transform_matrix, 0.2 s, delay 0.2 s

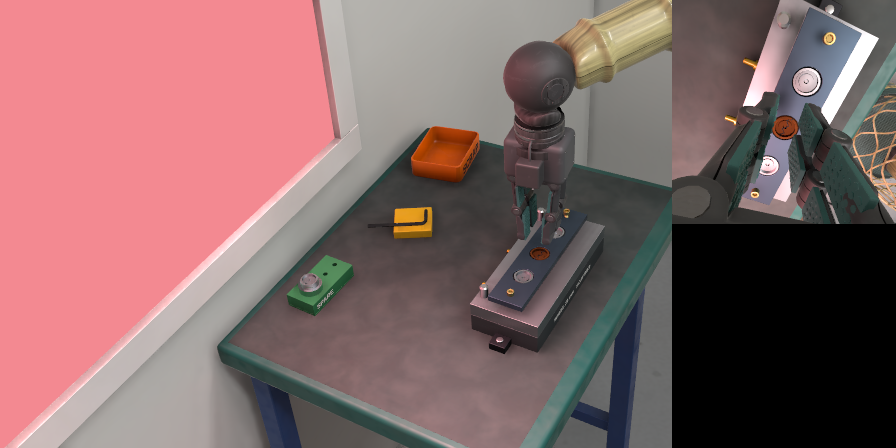R 710 -12 914, 0 0 -100, -95 -30 0, 21. Camera 120 808 1746, 61 -48 -62, -69 -71 -13
matrix: 0.300 -0.954 -0.002 0.710 -0.954 -0.300 -0.004 -0.012 0.003 0.003 -1.000 0.914; gripper: 0.021

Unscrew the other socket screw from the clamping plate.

matrix: -0.505 -0.863 0.003 0.700 -0.863 0.505 0.001 0.020 -0.002 -0.002 -1.000 0.914; gripper: 0.024
